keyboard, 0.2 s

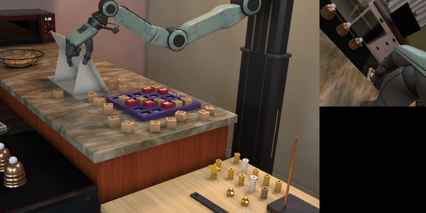R -331 393 1636, -17 96 24, -79 1 -61, 27, tips 20 24 148, 20 88 150, 8 52 89, -13 49 79. Base. Camera 585, 1 33 94, 100 -4 0

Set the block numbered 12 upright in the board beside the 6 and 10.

> f20 x1
